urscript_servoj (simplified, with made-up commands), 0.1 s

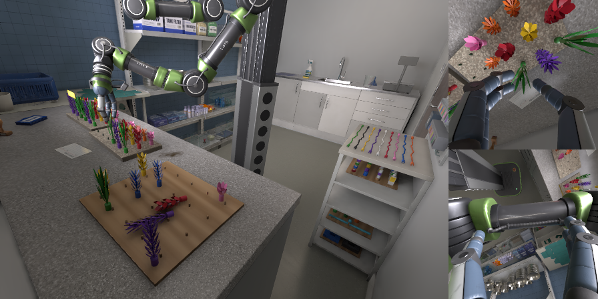R joints 0 79 129 0 111 0, 258 -223 1550, 0 0 -100, 100 0 0, 126, tips 0 -75 146, 12 74 147, -12 74 147. L joints -16 29 85 -40 -107 -105, 627 127 1050, 1 -3 -100, 30 95 -3, 29, tips 0 24 145, 12 -23 147, -12 -22 147. Torso joints 745. Base. Camera 558 1020 1324, -40 -80 -45, -91 41 6
right: servoj([0.0064, 1.3868, 2.2586, 0.0047, 1.9404, -0.0029])
right: rq_move(0)
right: set_thumb([0.000, -0.075, 0.146])
right: set_index([0.012, 0.074, 0.147])
right: set_middle([-0.012, 0.074, 0.147])
left: servoj([-0.2871, 0.4981, 1.4819, -0.7042, -1.8623, -1.8257])
left: rq_move(196)
left: set_thumb([0.000, 0.024, 0.145])
left: set_index([0.012, -0.023, 0.147])
left: set_middle([-0.012, -0.022, 0.147])
set_torso([0.745])
set_base([0.000, 0.000, 0.0000])

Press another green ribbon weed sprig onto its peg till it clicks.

left: servoj([-0.2895, 0.5274, 1.5184, -0.7271, -1.9175, -1.8770])
left: rq_move(192)
left: set_index([0.012, -0.025, 0.147])
left: set_middle([-0.012, -0.024, 0.147])
set_base([0.000, 0.000, -0.0002])
